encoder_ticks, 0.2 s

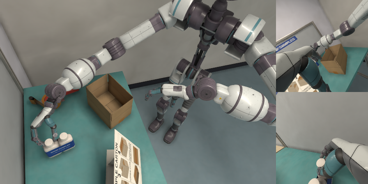R joints 64 29 -36 45 74 -38 26, 999 -320 145, 29 68 -67, 92 -39 1, 35, tips 21 30 154, 30 86 155, 6 84 155. L joints 85 57 -81 131 67 -40 21, 519 15 300, 15 -27 -95, -47 83 -31, 119, tips 22 14 152, 30 -128 154, 5 -130 154. Torso joints 563. Base. Camera 1120 206 1137, -54 -29 -79, -60 79 11
2774,2375,1638,2558,2886,1619,2348,35,21,30,154,30,86,155,6,84,155,3020,2698,1121,3543,2809,1593,2282,119,22,14,152,30,-128,154,5,-130,154,563,0,0,2048

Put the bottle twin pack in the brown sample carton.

2774,2375,1638,2558,2886,1619,2348,17,23,52,147,30,72,151,6,79,152,3020,2697,1121,3544,2808,1592,2283,119,22,14,152,30,-130,153,5,-130,155,563,0,0,2048
